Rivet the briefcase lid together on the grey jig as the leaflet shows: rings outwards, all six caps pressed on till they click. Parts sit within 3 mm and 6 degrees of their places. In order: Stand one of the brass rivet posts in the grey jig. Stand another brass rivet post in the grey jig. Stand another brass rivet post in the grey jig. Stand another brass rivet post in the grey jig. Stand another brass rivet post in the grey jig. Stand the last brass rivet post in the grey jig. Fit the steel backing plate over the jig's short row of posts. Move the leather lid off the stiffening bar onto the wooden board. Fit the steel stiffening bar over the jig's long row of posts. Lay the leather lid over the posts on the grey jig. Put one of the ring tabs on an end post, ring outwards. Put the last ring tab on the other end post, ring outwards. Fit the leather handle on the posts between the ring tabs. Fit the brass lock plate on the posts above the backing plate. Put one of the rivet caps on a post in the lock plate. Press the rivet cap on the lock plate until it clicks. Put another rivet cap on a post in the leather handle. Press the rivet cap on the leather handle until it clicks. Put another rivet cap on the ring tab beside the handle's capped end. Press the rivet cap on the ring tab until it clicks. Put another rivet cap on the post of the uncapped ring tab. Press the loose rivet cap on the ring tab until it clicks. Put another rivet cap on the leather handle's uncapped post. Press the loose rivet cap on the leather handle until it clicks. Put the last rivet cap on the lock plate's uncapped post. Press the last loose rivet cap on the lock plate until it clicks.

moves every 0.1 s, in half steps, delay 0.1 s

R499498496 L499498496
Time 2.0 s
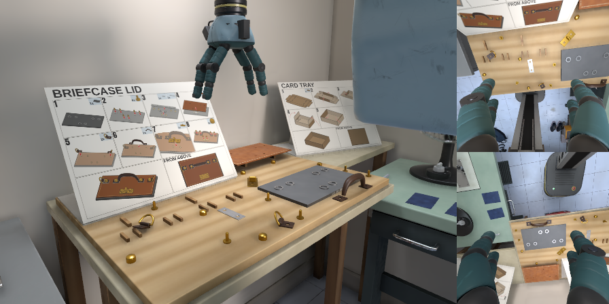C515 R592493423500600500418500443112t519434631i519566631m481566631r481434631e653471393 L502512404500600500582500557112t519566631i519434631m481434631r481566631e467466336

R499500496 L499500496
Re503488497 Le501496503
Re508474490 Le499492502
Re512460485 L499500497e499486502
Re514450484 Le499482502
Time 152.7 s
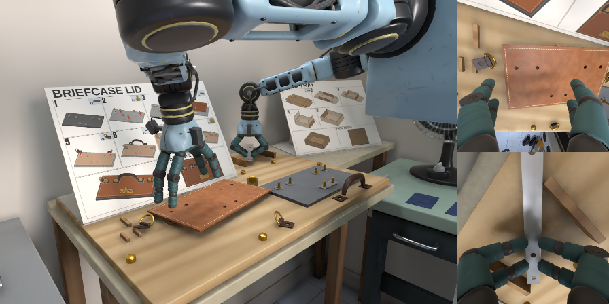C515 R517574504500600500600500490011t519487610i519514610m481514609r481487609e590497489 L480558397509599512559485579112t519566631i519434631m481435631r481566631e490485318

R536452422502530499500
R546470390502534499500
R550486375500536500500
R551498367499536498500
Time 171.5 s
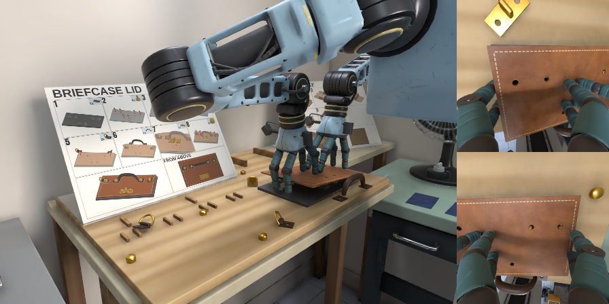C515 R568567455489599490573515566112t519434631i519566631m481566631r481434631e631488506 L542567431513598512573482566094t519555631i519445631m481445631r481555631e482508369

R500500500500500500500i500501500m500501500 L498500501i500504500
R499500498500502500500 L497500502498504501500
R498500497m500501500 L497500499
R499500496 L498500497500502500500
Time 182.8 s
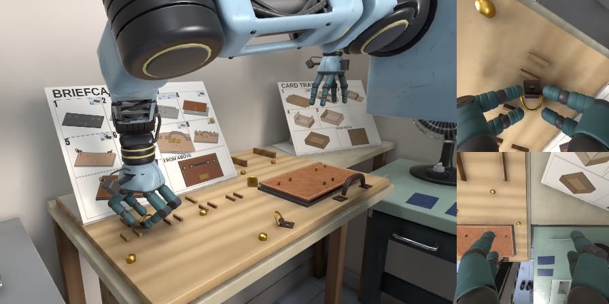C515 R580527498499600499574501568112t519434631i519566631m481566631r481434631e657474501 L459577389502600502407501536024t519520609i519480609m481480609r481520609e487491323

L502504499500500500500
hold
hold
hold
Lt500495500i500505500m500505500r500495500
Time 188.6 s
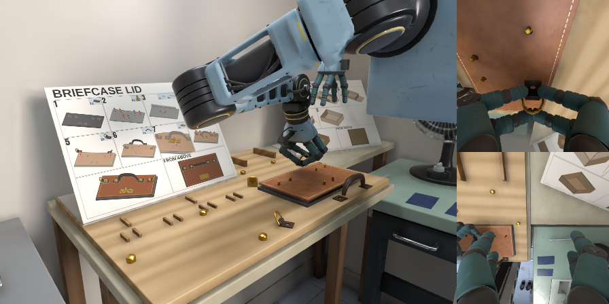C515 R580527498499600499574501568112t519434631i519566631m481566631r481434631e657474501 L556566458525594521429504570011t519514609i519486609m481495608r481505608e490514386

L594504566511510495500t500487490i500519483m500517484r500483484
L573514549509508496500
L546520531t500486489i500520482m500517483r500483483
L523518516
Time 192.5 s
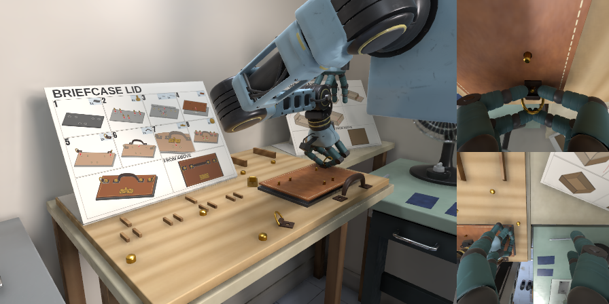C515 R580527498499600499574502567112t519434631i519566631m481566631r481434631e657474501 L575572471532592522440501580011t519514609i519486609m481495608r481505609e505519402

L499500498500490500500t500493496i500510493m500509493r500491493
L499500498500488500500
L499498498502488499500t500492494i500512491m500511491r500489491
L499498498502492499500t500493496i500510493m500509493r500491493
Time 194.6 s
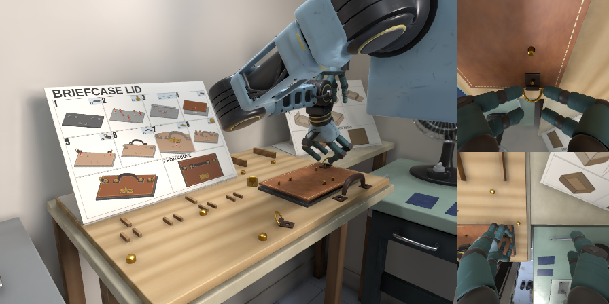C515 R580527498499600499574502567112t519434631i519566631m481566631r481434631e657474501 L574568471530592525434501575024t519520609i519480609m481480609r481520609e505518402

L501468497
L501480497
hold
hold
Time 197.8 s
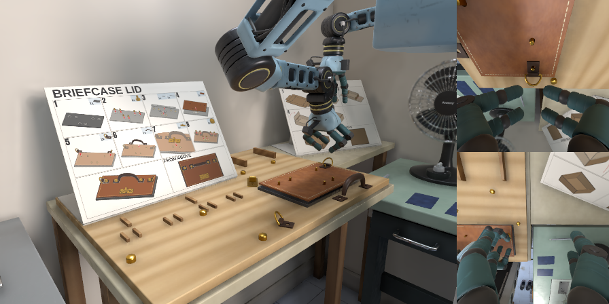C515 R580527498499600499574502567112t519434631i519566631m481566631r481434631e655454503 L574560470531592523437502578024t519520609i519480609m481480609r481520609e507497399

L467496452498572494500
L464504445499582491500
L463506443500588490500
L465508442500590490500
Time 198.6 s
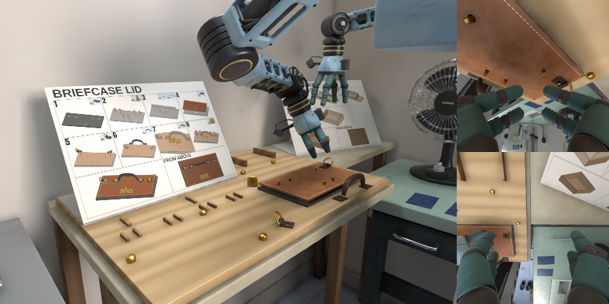C515 R580527498499600499574502567112t519434631i519566631m481566631r481434631e655454503 L563560453545589488521502598024t519520609i519480609m481480609r481520609e501493396

L463508440505588489500
L463508440506588488500
L465508439506588488500
L466508441508588487500
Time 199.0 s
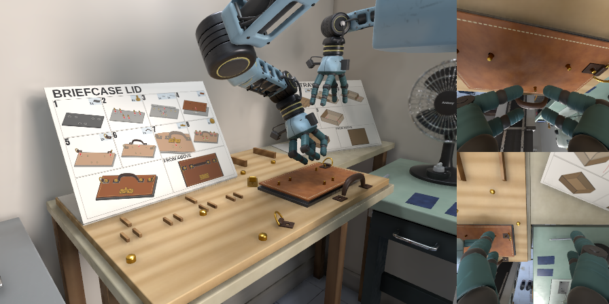C515 R580527498499600499574502567112t519434631i519566631m481566631r481434631e655454503 L556562442538586467572495570024t519520609i519480609m481480609r481520609e500492396

L466508441508588487500
L465508439511588488500
L465508439511588488500
L465508439513588486500
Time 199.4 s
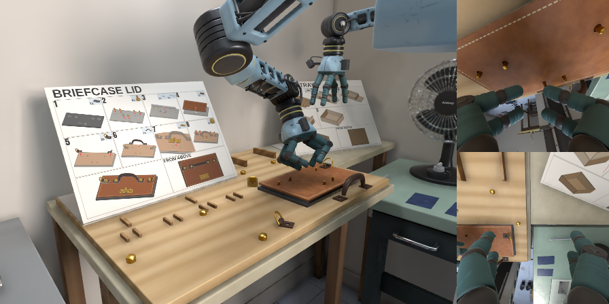C515 R580527498499600499574502567112t519434631i519566631m481566631r481434631e655454503 L551563433526586456594487530024t519520609i519480609m481480609r481520609e498491395

L467508438513586484500
L467506438513586484500
L465506439514584485500
L465506439516584484500
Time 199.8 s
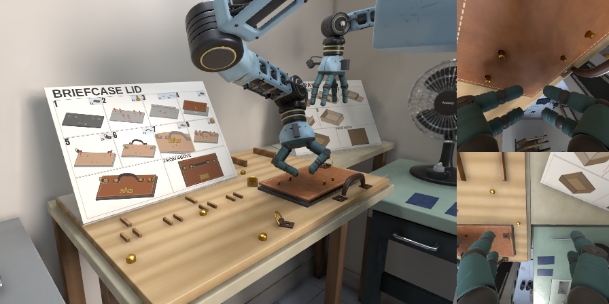C515 R580527498499600499574502567112t519434631i519566631m481566631r481434631e655454503 L544565422510588454595478478024t519520609i519480609m481480609r481520609e494488392

L467508438517584483500
L466508436517584483500
L466508436520584484500
L466506436520584484500
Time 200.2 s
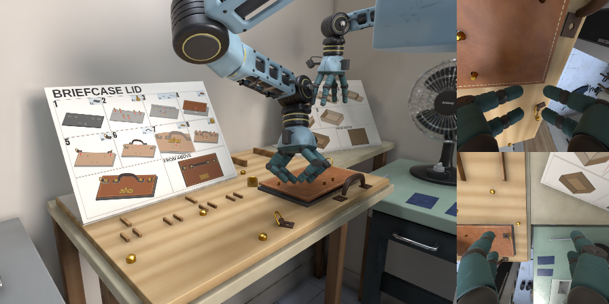C515 R580527498499600499574502567112t519434631i519566631m481566631r481434631e655454503 L538567412497593462569475432024t519520609i519480609m481480609r481520609e489485385

L466506436521584481500
L466508436521582481500
L464510437524582481500
L467512438524582481500e480474383
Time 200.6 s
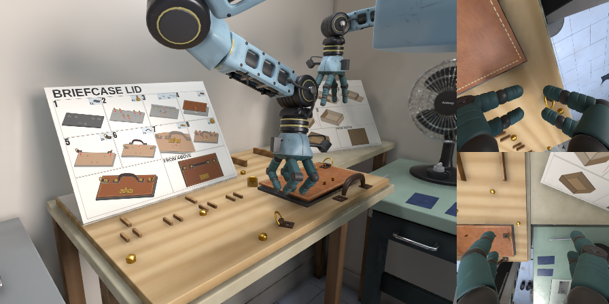C515 R580527498499600499574502567112t519434631i519566631m481566631r481434631e655454503 L531568402492597478524480405024t519520609i519480609m481480609r481520609e482479373

L469516441524580481500e491484365
L474522452520568484500e501490382
L479526463518552487500
L490522478512532492500
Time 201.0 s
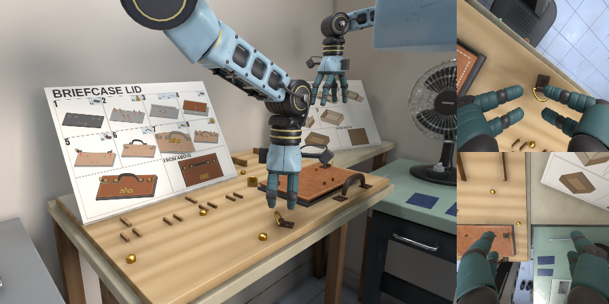C515 R580527498499600499574502567112t519434631i519566631m481566631r481434631e655454503 L526571393497600495476494403024t519520609i519480609m481480609r481520609e480475352

L494516487
hold
hold
hold
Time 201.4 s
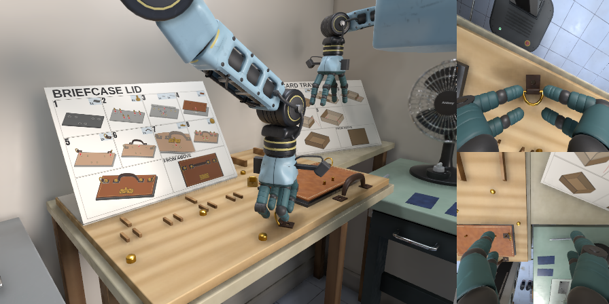C515 R580527498499600499574501567112t519434631i519566631m481566631r481434631e655454503 L524574390500600500462500407024t519520609i519480609m481480609r481520609e480474346

hold
hold
L502500499
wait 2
L502510499
L504518499500502500500
L504522499
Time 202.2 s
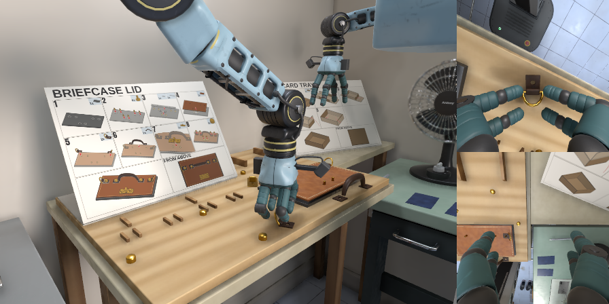C515 R580527498499600499574501567112t519434631i519566631m481566631r481434631e655454503 L524575390500600500463500407024t519520609i519480609m481480609r481520609e480475347

L503518498
L501512497
L501510497
L502506499
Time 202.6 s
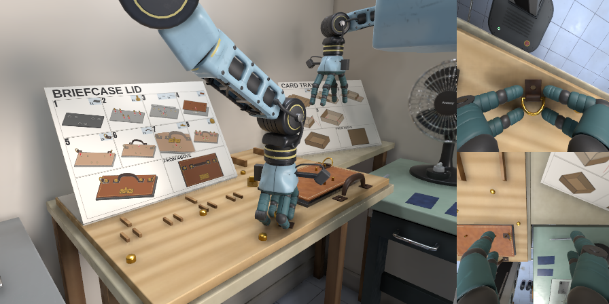C515 R580527498499600499574501567112t519434631i519566631m481566631r481434631e655454503 L524578390500600500462500408024t519520609i519480609m481480609r481520609e481477348

hold
hold
Lt500495500i500505500m500505500r500495500
L502504499
Lt500495500
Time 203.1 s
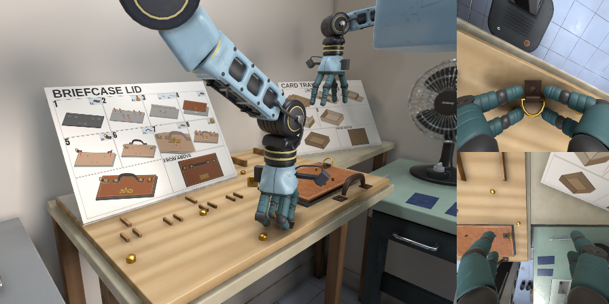C515 R580527498499600499574501567112t519434631i519566631m481566631r481434631e655454503 L524579390500600500462500408023t519520609i519481609m481481609r481519609e481477348

Lt500495500i500505500m500504500r500496500
Lt500500501m500504501r500496501
Li500499501m500504501r500496501
Lm500504500r500495500
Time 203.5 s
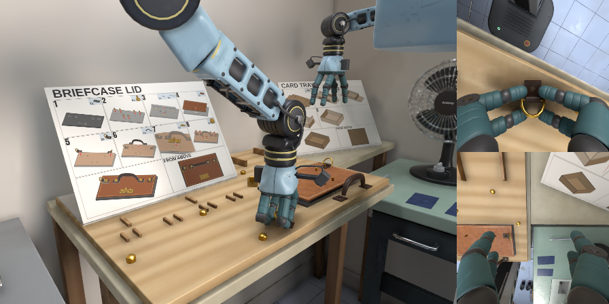C515 R580527498499600499574501567112t519434631i519566631m481566631r481434631e655454503 L525579390500600500462500408013t519515609i519485609m481486609r481514609e481477348

Lt500501500m500505500r500495500
Lm500505500r500495500
Lm500505500r500495500
Lm500504501
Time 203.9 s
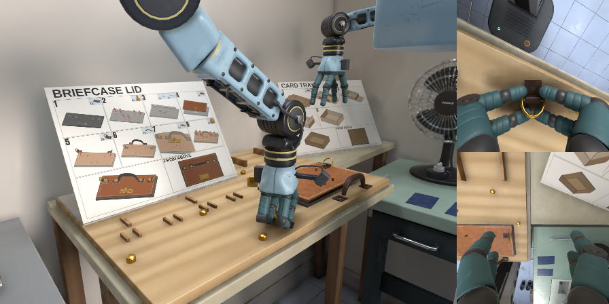C515 R580527498499600499574501567112t519434631i519566631m481566631r481434631e655454503 L525579390501600500462500408014t519515608i519485608m481492609r481507609e481477349

Lt500498499i500504498m500502498r500497498
hold
Lt500497499m500502498
hold
Li500504499m500503498r500497498
Lt500497499i500505498m500504497r500496497
hold
Lt500496498i500506497m500505496r500495496
hold
Li500507496m500506496r500494496
hold
L501498497t500495497i500509495m500507495r500494495
L501492497
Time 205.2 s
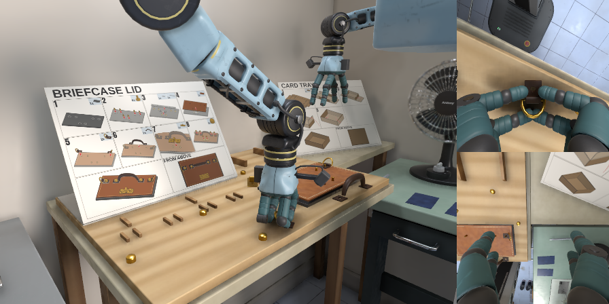C515 R580527498499600499574501567112t519434631i519566631m481566631r481434631e655454503 L525579390501600500462500408012t519514608i519486608m481494607r481505607e481477348

L501488497t500494496i500510494m500508494r500492494
L500486500
L501482504501494502500t500493496i500511493m500509494
L502478513501484502500i500512492m500509493r500491493
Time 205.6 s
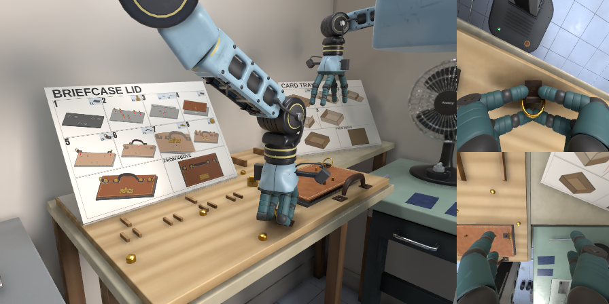C515 R580527498499600499574501567112t519434631i519566631m481566631r481434631e655454503 L525577390501600500462500407012t519514608i519487608m481494607r481505607e480476347

L503478529500472500500
L506480544500462500500t500492495i500513490m500510492r500490492
L505486557500456500500
L507488563500454500500t500491494i500514489m500511491r500489491
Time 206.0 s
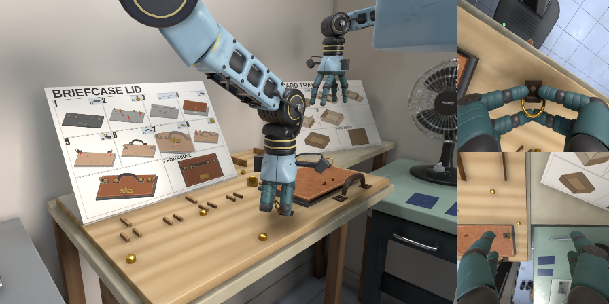C515 R580527498499600499574501567112t519434631i519566631m481566631r481434631e655454503 L525573395500600500479500402011t519514608i519487609m481495607r481505607e480477351

L507490566500454500500
L508492565500454500500t500490494i500515488m500512490r500488490
L508492565502452499500
L507492566502452499500t500489493i500516487m500513489r500487489
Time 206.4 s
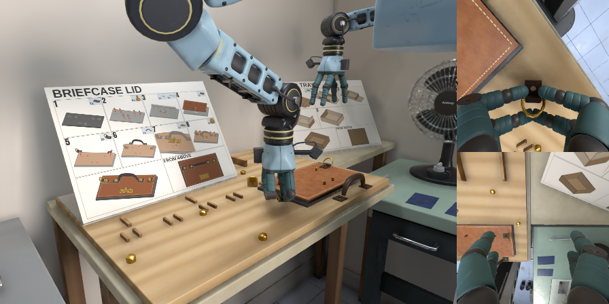C515 R580527498499600499574501567112t519434631i519566631m481566631r481434631e655454503 L526572407500600499507499400011t519514608i519487609m481495607r481505607e481480359

L507492566503454501500t500489492i500517486m500514488r500486488
L507492566501454502500
L507492563500454500500t500488491i500518484m500515487r500485487
L506492561502454499500
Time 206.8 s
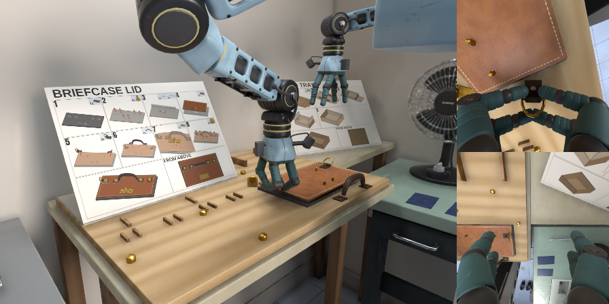C515 R580527498499600499574501567112t519434631i519566631m481566631r481434631e655454503 L527571417500600500531499405011t519514608i519487609m481495607r481505607e482482365

L505494553502454499500t500487490i500519483m500515486r500485486
L504498541503454501500
L503502525501462502500i500520482m500516485r500484485
L501504512501470502500
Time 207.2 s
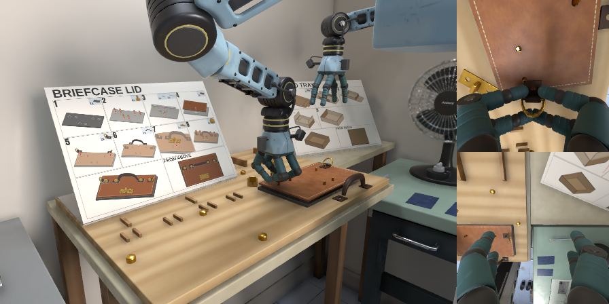C515 R580527498499600499574501567112t519434631i519566631m481566631r481434631e655454503 L528570427501600500556499417011t519514608i519487609m481495607r481505607e484485372

hold
L502502499502492499500
hold
hold
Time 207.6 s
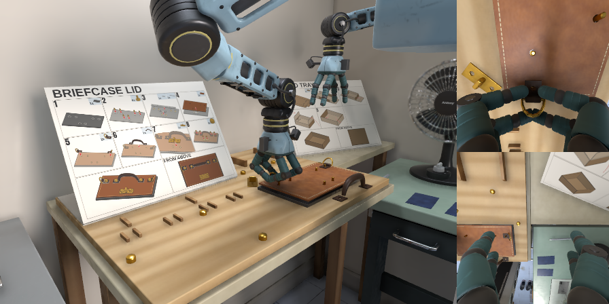C515 R580527498499600499574501567112t519434631i519566631m481566631r481434631e655454503 L528571429500600500567500426011t519514608i519487609m481495607r481504607e485486373

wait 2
L499500498
L499502498500502500500
L499504498
L499506498
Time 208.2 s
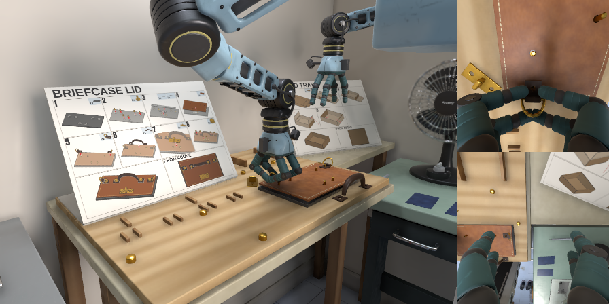C515 R580527498499600499574501567112t519434631i519566631m481566631r481434631e655454503 L528571429501600500566500425011t519514608i519487609m481495607r481504607e485486372

L499506498
L502506499
L502506499
L502508499
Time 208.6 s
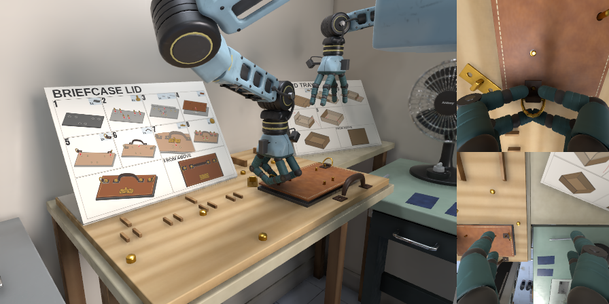C515 R580527498499600499574501567112t519434631i519566631m481566631r481434631e655454503 L528572429501600500566499425011t519514608i519487609m481495607r481504607e485487372

L501508497
L501508497i500520481m500516484r500484484
L501508497
hold
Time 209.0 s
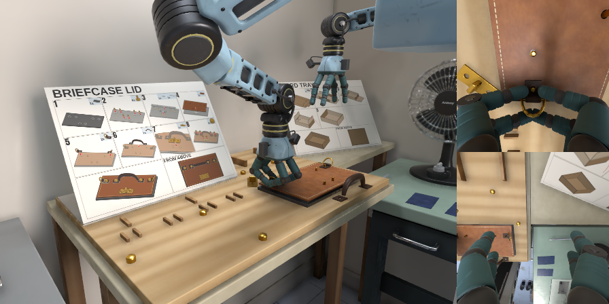C515 R580527498499600499574501567112t519434631i519566631m481566631r481434631e655454503 L528574429501600500566500425011t519514608i519487609m481495607r481504607e486488373

hold
hold
Lt500489493i500516486m500513489r500487489
Lt500496498i500506496m500505497r500495497
L501498497t500501500i500499500m500499500r500501500
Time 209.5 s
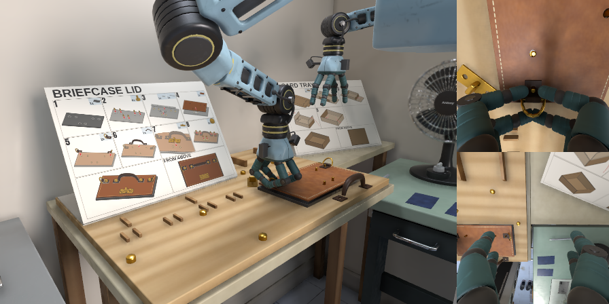C515 R580527498499600499574501567112t519434631i519566631m481566631r481434631e655454503 L528574429501600500566500425011t519514609i519487609m481495607r481505607e486488373

L501496497t500504500i500497500m500497500r500503500
Lt500506500i500494500m500495499r500505499
L500494500t500509500i500490500m500485500r500515500
L500492500t500506500i500493500m500486501r500515501
